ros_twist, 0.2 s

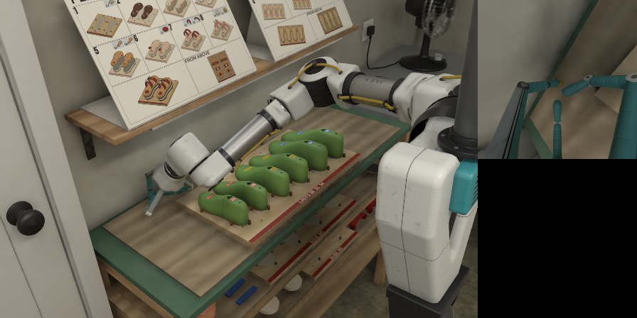R 762 33 22, 64 0 -77, -77 -1 -64, 8, tips 0 0 199, 14 8 146, -14 8 146. Base. Camera -148 606 785, 59 -61 -53, -74 -67 -5

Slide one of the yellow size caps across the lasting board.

twist: {linear: {x: -0.103, y: 0.113, z: 0.000}, angular: {x: 0.00, y: -0.01, z: 0.01}}
gripper: {position: 0.012}
thumb: {thumb_x: 0.000, thumb_y: 0.000, thumb_z: 0.000}
index: {index_x: 0.000, index_y: 0.000, index_z: 0.000}
middle: {middle_x: 0.000, middle_y: 0.000, middle_z: 0.000}
cmd_vel: {linear: {x: 0.000, y: 0.000}, angular: {z: 0.00}}
